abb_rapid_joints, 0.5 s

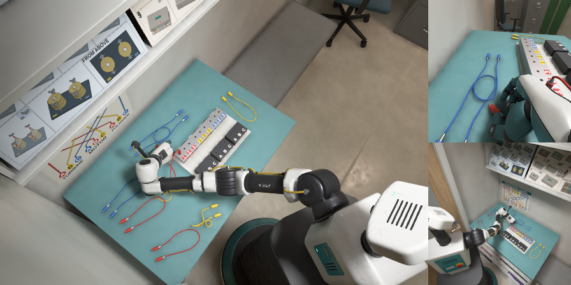R joints 33 31 43 -19 -98 156, 373 -659 14, 12 -52 -85, -97 -23 0, 13, tips 17 27 106, 17 67 107, 6 43 75, -10 41 66, -21 39 60. Torso joints 398. Base. Camera 421 -103 1272, -21 -35 -91, -91 40 5
MoveAbsJ [32.9,30.9,43.4,-18.7,-97.7,156.4], vmax, fine, tool0;
g_MoveTo 13.1;
Set_thumb [17.1,27.0,106.1];
Set_index [17.4,67.1,107.5];
Set_middle [6.1,43.1,74.5];
Set_ring [-9.8,40.6,66.3];
Set_little [-20.7,39.2,59.6];
Set_torso [397.8];
Set_base [0.0,0.0,0.0];

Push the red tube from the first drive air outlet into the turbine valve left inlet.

MoveAbsJ [35.1,30.2,36.4,-19.7,-92.2,158.0], vmax, fine, tool0;
g_MoveTo 12.7;
Set_thumb [17.1,26.0,106.2];
Set_index [17.4,67.0,107.4];
Set_middle [5.5,43.2,74.1];
Set_ring [-9.9,40.6,66.2];
Set_little [-21.2,39.1,59.2];
Set_base [0.1,0.1,0.0];
